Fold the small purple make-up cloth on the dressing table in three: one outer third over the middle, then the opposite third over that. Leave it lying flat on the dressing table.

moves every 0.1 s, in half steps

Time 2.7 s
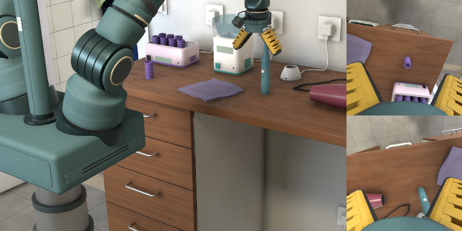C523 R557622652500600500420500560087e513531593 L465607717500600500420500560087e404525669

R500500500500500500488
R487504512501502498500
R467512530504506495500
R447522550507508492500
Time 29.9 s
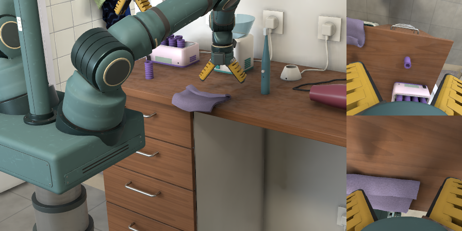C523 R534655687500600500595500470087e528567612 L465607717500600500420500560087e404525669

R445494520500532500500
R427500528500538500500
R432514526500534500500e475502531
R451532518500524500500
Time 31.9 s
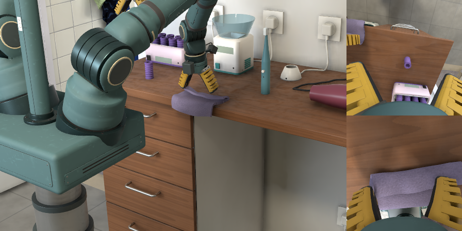C523 R514659685508599511583500444076e520559616 L465607717500600500420500560087e404525669

R467496451520502486500
R465504450518500487500
R467504451518502487500e463450497
R471506453518502487500e465462502
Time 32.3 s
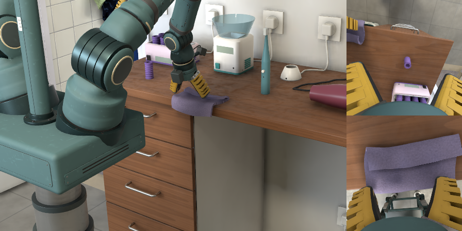C523 R507659675517595524582500443076e513546614 L465607717500600500420500560087e404525669

R475508452518504487500
R477512453518504486500e505496491
R480526456522504481500e545538487
R480548456529504479500
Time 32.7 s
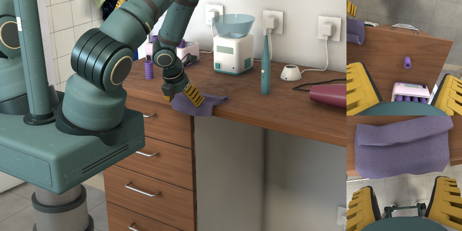C523 R503664665529588537581498441076e514546612 L465607717500600500420500560087e404525669

R484564468535504477500
R488572487535502477500
R498572506533500476500e516616547
R514570520533500474500e500612549
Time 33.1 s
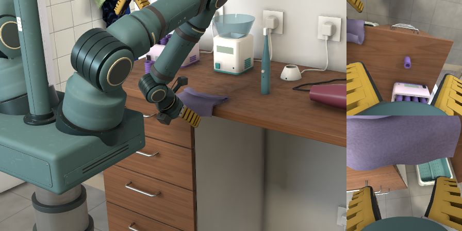C523 R501678663542571556580500440076e522569619 L465607717500600500420500560087e404525669

R517546522524500481500e497578531
R508520512512498492500
hold
hold
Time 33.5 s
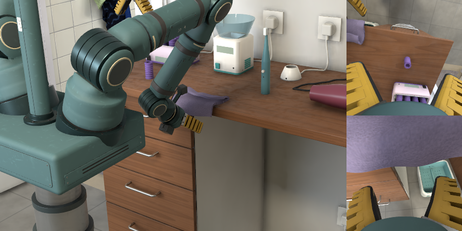C523 R503682665546563562580500440076e522579623 L465607717500600500420500560087e404525669

R510504514504502495500e467488530
R519504529509502493500e423474563
R519494533509500493500e431468551
R515480523e468470516
